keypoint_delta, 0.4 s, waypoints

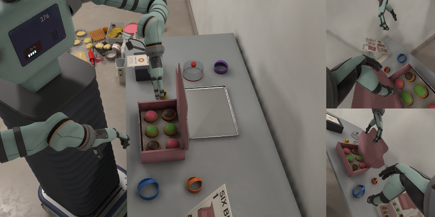R -162 788 548, 8 100 5, 89 -9 46, 60, tips 13 3 104, 18 76 106, 3 76 105. L -38 797 796, 2 100 -9, -23 9 97, 60, tips 13 -3 105, 17 -75 105, 3 -75 105. Base. Camera 1880, -1 75 66, 100 2 0

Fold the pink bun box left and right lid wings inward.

R501500500499500499499501499i500499500m500500500 L500500499499501505501501496t500500500m500500500 B518425629
